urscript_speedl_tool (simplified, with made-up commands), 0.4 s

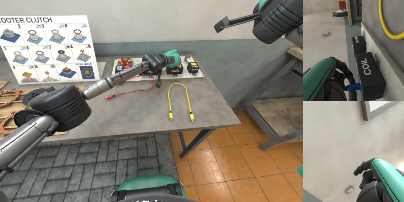R 348 76 440, 58 51 64, 4 -80 60, 55, tips 15 -1 124, 15 93 125, 7 44 74, -10 40 66, -21 39 60. L 120 338 570, 6 50 86, -98 17 -3, 2, tips 13 -34 107, 19 -58 109, 7 -45 62, -10 -43 56, -22 -42 51. Base. Head -6 42. Camera 405, 1 77 63, 100 -2 0

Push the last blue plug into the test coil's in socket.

right: speedl(in_tool([0.000, 0.000, 0.000, 0.00, 0.00, 0.00]), a=5)
right: rq_move(179)
right: set_thumb([0.003, 0.036, -0.043])
right: set_index([0.003, -0.041, -0.039])
right: set_middle([0.000, 0.000, 0.000])
right: set_ring([0.000, 0.000, 0.000])
right: set_little([0.000, 0.000, 0.000])
left: speedl(in_tool([0.001, -0.002, -0.009, 0.00, 0.00, 0.00]), a=5)
left: rq_move(213)
left: set_thumb([0.004, 0.027, 0.002])
left: set_index([-0.005, -0.029, -0.001])
left: set_middle([0.000, 0.003, 0.013])
left: set_ring([0.000, 0.002, 0.009])
left: set_little([-0.001, 0.003, 0.008])
set_base([0.000, 0.000, 0.000])
set_head([0.00, 0.00])
